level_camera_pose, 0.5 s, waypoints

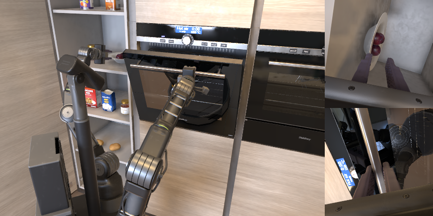R 144 324 1114, 26 -2 96, 1 100 2, 19. L -332 349 1572, 28 23 93, 7 -97 22, 30. Camera 1640, 0 41 91, 100 -1 0
R536581529526498596501600502019 L417587643528523593507403522030

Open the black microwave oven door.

R526600505518519597493598482009 L417587643528523593506403522030
